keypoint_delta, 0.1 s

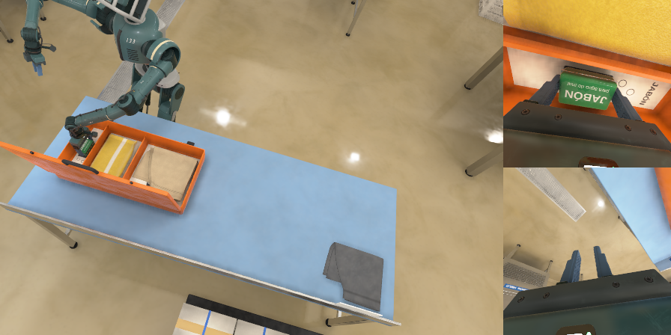R -940 1328 1227, -19 97 -18, 70 0 -72, 26. L -700 1557 926, 0 100 -1, -26 0 -97, 90. Base. Camera 1599, 12 87 48, 99 -14 0

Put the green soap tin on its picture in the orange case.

R500500500 L500502500501500504499500496 B500500500
